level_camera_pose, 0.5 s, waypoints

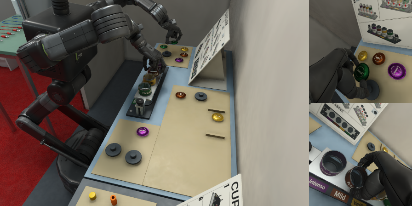R -6 570 922, -1 100 0, 97 1 -24, 59, tips 16 9 124, 24 83 125, 7 82 125, -10 43 56, -22 42 51. L 111 581 1234, 0 100 0, -78 0 -62, 26, tips 16 -19 107, 17 -75 108, 6 -45 63, -10 -43 57, -22 -42 51. Base. Camera 660, 0 65 76, 100 0 0
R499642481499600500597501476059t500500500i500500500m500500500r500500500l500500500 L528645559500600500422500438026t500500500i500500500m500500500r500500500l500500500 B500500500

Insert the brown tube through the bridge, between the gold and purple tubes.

R497625471500600500598500481070t499495500i500506500m500507500r500499507l500498507 L522635530500600500413500451011t500495499i501506498
